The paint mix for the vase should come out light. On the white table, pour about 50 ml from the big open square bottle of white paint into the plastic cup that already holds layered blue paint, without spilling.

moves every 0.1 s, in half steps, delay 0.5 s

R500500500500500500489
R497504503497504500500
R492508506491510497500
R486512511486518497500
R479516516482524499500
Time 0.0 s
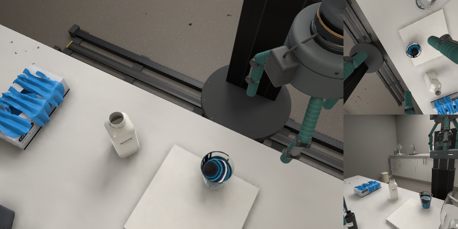C562 R541616308500600499478499402128e558534364

R478518517479526496500
R478520517479526496500
R476520519477526497500
R478520517477528497500
R475520517479528496500
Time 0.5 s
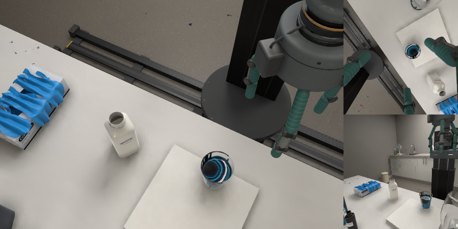C562 R539619309501600491468492405117e558532368

R475520517479528496500
R475520517477526497500
R476520516476526496500
R478518514479524496500
R480514512486520497500
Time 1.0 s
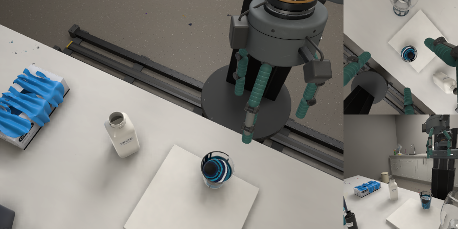C562 R533624314499595470445474421117e559527381

R485512507489516497500
R487514510489516497500
R487514513489516497500e504502493
R486512511487516496500e521504479
R487512507486516497500e521508476
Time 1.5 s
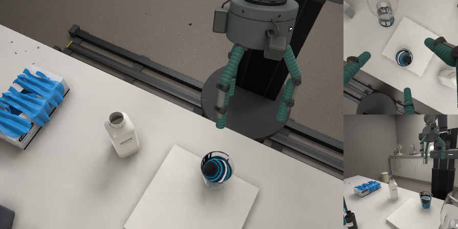C562 R525630319492587451426462444117e556525390

R483514509484520499500e513512479
R476518513482524499500e500518483
R470522519479528499500e486524489
R469522520479530499500e477530495
R468522519479528499500e475534500
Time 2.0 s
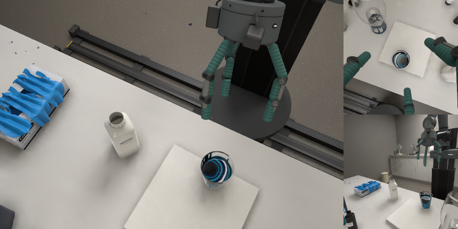C562 R522634322487581443418459461117e557526387

R469522520479528499500e475540503
R469522520479530496500
R469524520479530496500
R470526519479528496500
R470526519479528496500
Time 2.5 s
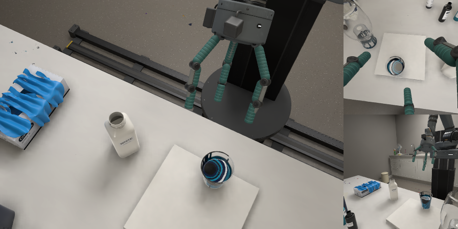C562 R515639326474569432410456491117e553533385

R470526519477528497500
R472526520477528497500
R472528520479528496500
R469528520479530496500
R468530519479530496500
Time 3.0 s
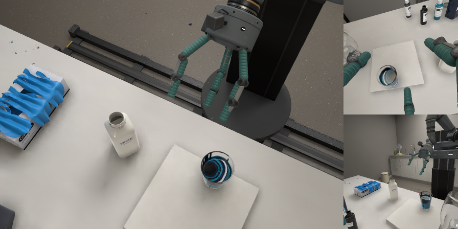C562 R507646332457555429411462524117e542547385

R469530517477528497500
R469532517477528497500
R468536519479528496500e527562490
R468540519479528496500
R468540519479528496500
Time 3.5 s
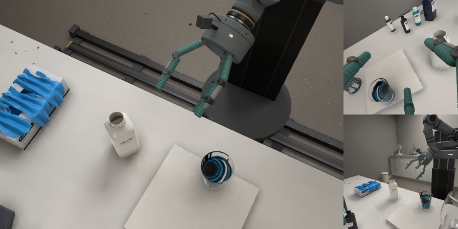C562 R498654337440542432420473554117e534565384

R463548515482528496500
R460556509483526497500
R469552506486520497500
R480540500493510499500
R487526496499504499500
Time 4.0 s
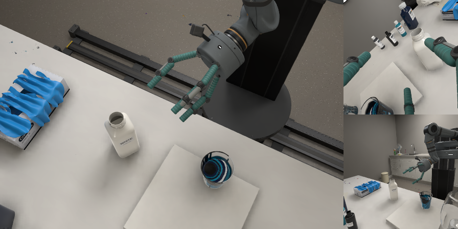C562 R489664342424530442437490577117e536584381

R494512497
hold
hold
hold
R491510497
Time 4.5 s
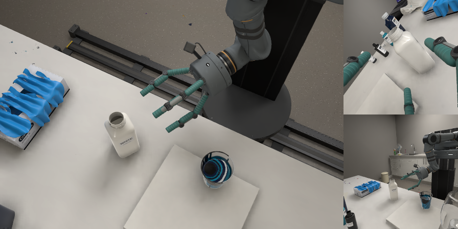C562 R482676343417525450449500586117e535598375

R482522493500498500500
R467534488
R453538479500498500500
R446536472
R447530471501498499500
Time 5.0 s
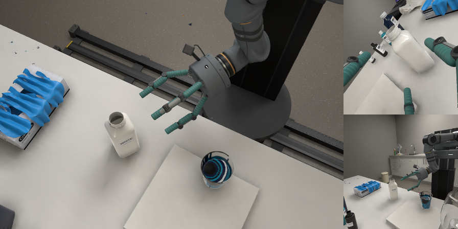C562 R482676343417526451449500586117e534599375

R452522472
R457516475
R464512479
R474510483
R481506487e500506500
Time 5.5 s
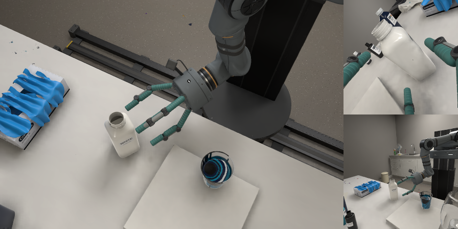C562 R470686338417525450448500585117e528608373

R489504492e501502501
R496500496
hold
hold
hold
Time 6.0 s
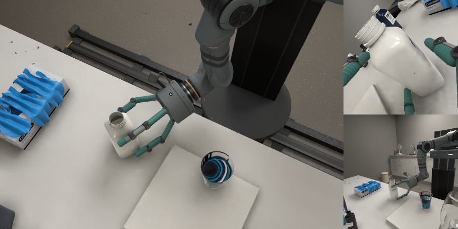C562 R460690332418526449447500585117e523612370

R500500500500500500490
hold
hold
hold
hold
hold
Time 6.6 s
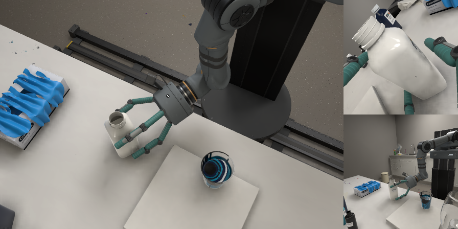C562 R459690331418526449447500585117e523612370

R500504503500502500488
R499506507500502500477
hold
hold
hold
hold
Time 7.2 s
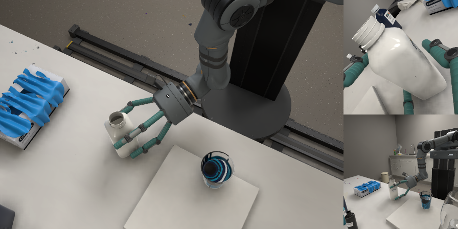C562 R459690331418526450448500585107e523612370

R500500500500502500492
hold
hold
R500498500500498500505
R500488500
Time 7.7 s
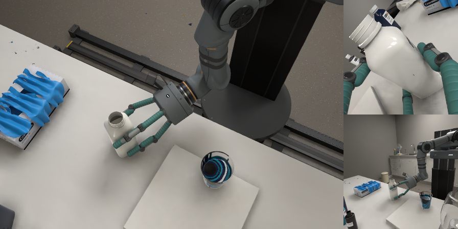C562 R459691332417526450448500586088e523612370

R500476500
R499456499
R500442500
R499436501
R499440501
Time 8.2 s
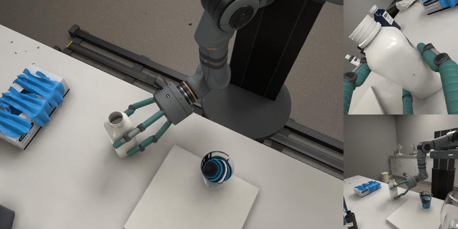C562 R459691332417527450448500586086e523612370

R499452499
R500466500
R499482501
hold
hold
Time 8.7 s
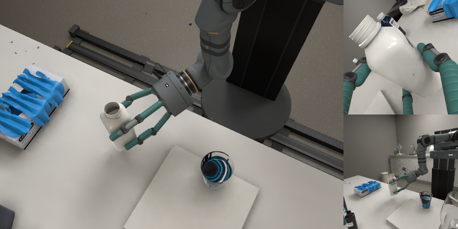C562 R459678332418527450448500586086e523600370

hold
hold
hold
hold
R507498499503496503500
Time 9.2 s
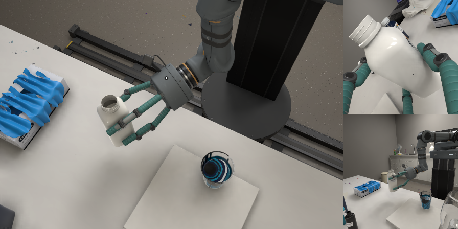C562 R459672332418527450448500586086e524593370

R517498497506492506500
R527496495509486508500
R534496494513480513500
R538496493516476515500
R542498491519474515500
R544496490519474515500
R544496490519474518500
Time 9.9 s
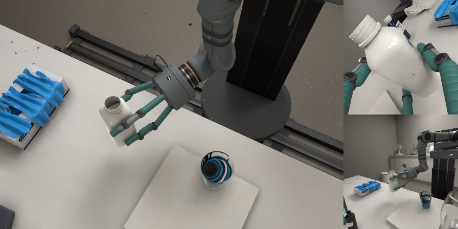C562 R462672331420526446443495582086e524594372

R542496488520474520500e513496527
R539498488520474520500e512496525
R537496488519474521500e507496518
R535498487519476521500e507494515
R534498486519476521500e509494511
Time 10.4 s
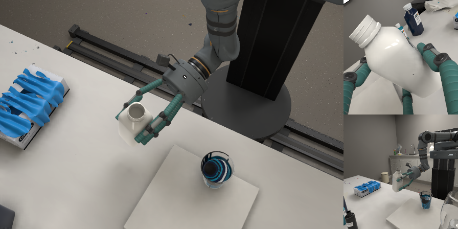C562 R473671329430525433428472564086e526594379

R534498486520476522500e509494508
R528498486519478524500e511496508
R527498484517480525500e511496503
R524498484519480527500e507496499
R522500483519480527500e511494500
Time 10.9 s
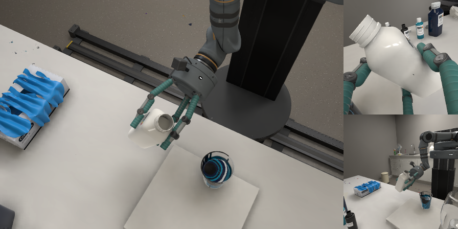C562 R483671325442526423424450541086e529593383

R517500483516482527500
R515498484516484527500
R514498486514486525500
R510498484512488523500
R506498489509492517500
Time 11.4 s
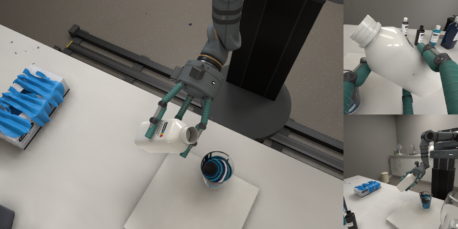C562 R490671321452528417433427514086e531592384

R504498493506494511500
R501498499501496507500
hold
hold
hold
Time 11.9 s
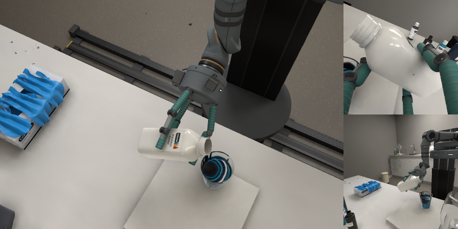C562 R494671316457529415452413494086e534592383

hold
hold
hold
hold
hold
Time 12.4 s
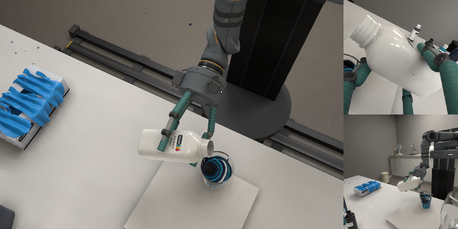C562 R494671316458529414454411493086e534592383

hold
hold
hold
hold
hold
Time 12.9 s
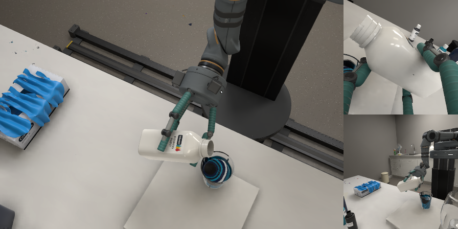C562 R494671316458529414454411493086e534592383

hold
R500500503503500508500
R499504504506500517500
R500506506507500521500
R500506506506500523500
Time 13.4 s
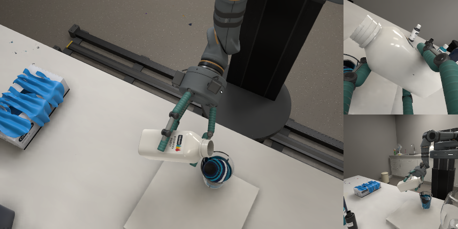C562 R494671316458529414454411493086e534592383

R499502504504500521500
R500500503506502520500
R500496503506500517500
R500494503504500513500
R499494501503500511500
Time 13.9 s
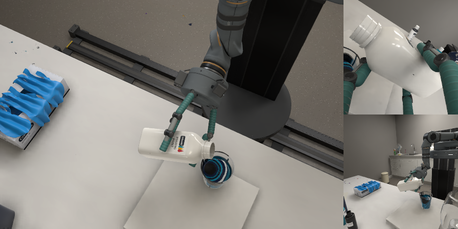C562 R494673317454526415468406488086e537595383

R500494500503500508500
R500494500501500504500
R500496500500500503500
hold
hold
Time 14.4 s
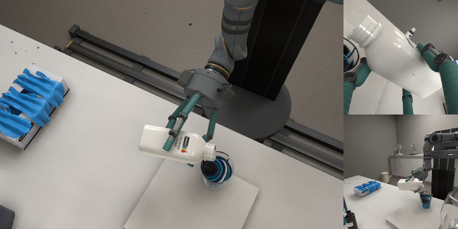C562 R494673317450523416481403484086e539597383

hold
hold
hold
hold
hold
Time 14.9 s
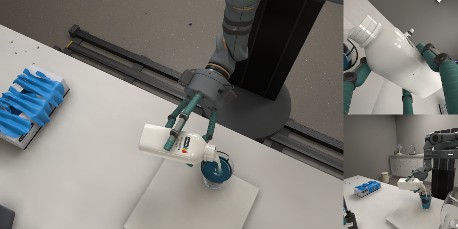C562 R493672317449522417484403483086e539597382

hold
hold
R504504501496500484500
R508510500491500472500
R508506497491500475500
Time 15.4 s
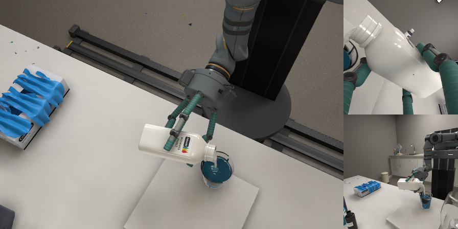C562 R493672317449522417484403483086e539597382

R508500497494500483500
R510498498497500489500
hold
R503498500499500499500
hold
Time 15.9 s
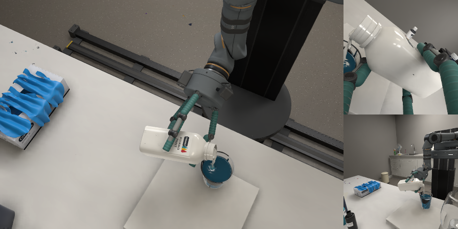C562 R495674317453526416469406488086e537596382

hold
hold
hold
R501500501499500493500
R503502500496500487500
